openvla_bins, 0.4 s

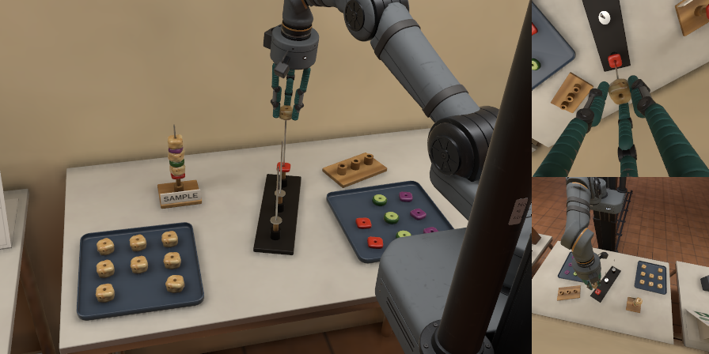R 48 -156 1434, -8 74 67, -91 22 -35, 35. Base. Camera 939, 2 -81 -58

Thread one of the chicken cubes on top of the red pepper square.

127 157 148 128 128 128 54 128 128 128
